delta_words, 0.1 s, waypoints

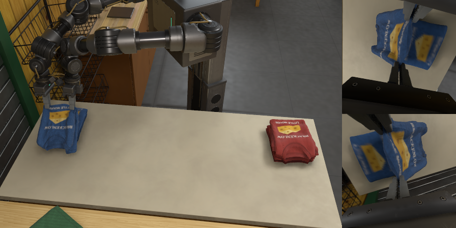R -575 1057 1167, -4 98 -21, -8 -22 -97, 6. L -459 1056 1158, -12 96 -25, 8 26 96, 5. Base. Camera 1205, 0 69 72, 100 0 0

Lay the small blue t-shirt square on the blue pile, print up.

R down 6 away 8 tipaway 2 close 1 L down 6 away 8 tipaway 1 close 1 B500500500
